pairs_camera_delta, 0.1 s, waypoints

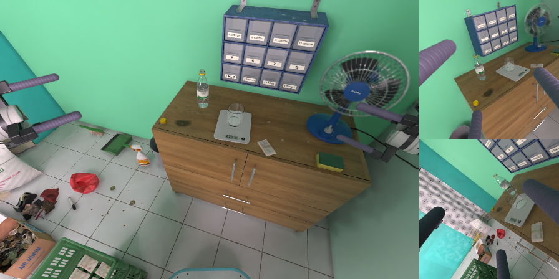R 425 -64 535, -72 -48 50, 69 -52 50, 116. L -368 -95 476, 76 -45 48, 65 57 -49, 116. Camera 668, 0 -65 -76

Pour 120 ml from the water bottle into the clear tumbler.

R: position x=+0 y=+17 z=+20 | L: position x=+0 y=+17 z=+20 rotation rx=+0.1 ry=+0.0 rz=+0.0
